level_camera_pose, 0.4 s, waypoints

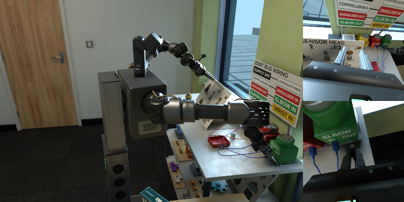R 602 747 1033, 57 82 6, 12 0 -99, 16. L 395 452 1495, 81 57 -11, -14 0 -99, 40. Base. Camera 1601, -1 38 93, 100 2 0
R651687508557582506512500401016 L599613624581557489486500401040 B500500500

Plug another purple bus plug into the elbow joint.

R655687509557582507512500401000
